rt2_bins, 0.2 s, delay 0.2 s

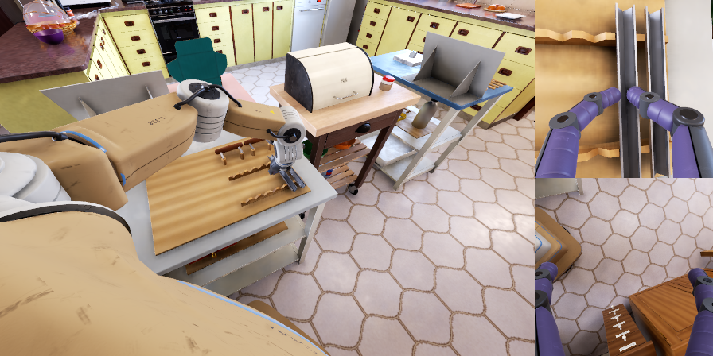R 246 -377 433, 42 11 -90, 64 -74 21, 126, tips 0 -74 146, 0 74 147. L 550 306 52, 40 31 -86, 85 -48 22, 5, tips 0 11 146, 0 -11 147. Base. Head 34 49. Camera 82 43 612, 54 37 -75, 56 -83 0

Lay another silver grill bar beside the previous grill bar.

0 128 128 128 128 128 128 0 128 128 128 128 128 128 128 128 126 128 128 128 244 128 128 128 128 128 128 128 128 128 128 128
